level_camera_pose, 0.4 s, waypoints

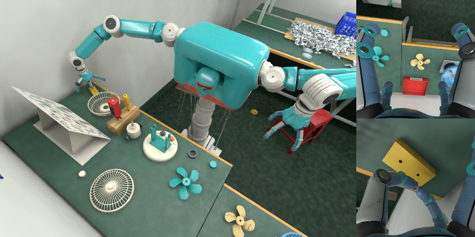R -509 857 928, 11 99 8, -56 0 83, 6, tips 0 -9 111, 90 0 113, 0 11 111, -90 0 113. L 429 533 386, 0 100 1, 95 0 30, 124, tips 0 69 123, 69 0 124, 0 -69 124, -69 0 124. Base. Camera 901, 6 78 63, 100 -8 0
R373714482511599508444500583006t500500500i500500500m500500500r500500500 L607633346500600501595500530124t500500500i500500500m500500500r500500500 B500500500

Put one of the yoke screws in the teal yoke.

R380692479510599504415507552002t500501499m500498499 L607633346500600501595500530125t500499500
